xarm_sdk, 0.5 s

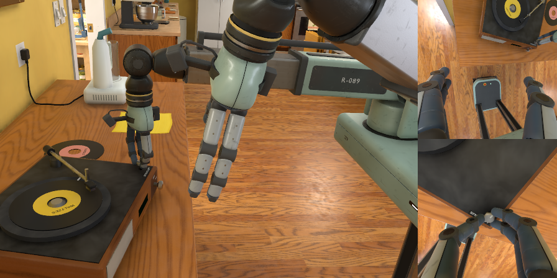R 695 -126 102, 0 0 -100, 43 -90 0, 9, tips 0 -12 146, 12 15 147, -12 13 146. L 573 235 315, 22 -26 -94, -10 -97 24, 126, tips 0 75 145, 12 -74 147, -12 -74 147. Camera 619 679 532, -9 -90 -42, -100 8 5
right.set_servo_cartesian([695.2, -125.8, 101.5, 179.9, 0.2, 25.2])
right.set_gripper_position(61)
right.move_thumb(0.0, -12.4, 145.5)
right.move_index(11.5, 14.9, 146.6)
right.move_middle(-11.5, 12.5, 146.5)
left.set_servo_cartesian([572.5, 235.2, 315.1, 165.8, -14.0, -2.7])
left.set_gripper_position(850)
left.move_thumb(0.0, 75.2, 145.4)
left.move_index(11.5, -74.1, 146.5)
left.move_middle(-11.5, -74.1, 146.5)

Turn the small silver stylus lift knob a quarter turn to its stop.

right.set_servo_cartesian([697.0, -125.8, 101.7, 180.0, 0.0, -28.5])
right.set_gripper_position(0)
right.move_thumb(0.0, -3.3, 141.6)
right.move_index(11.5, 6.5, 143.9)
right.move_middle(-11.5, 6.8, 144.4)
left.set_servo_cartesian([572.6, 235.2, 315.0, 165.8, -14.0, -2.7])
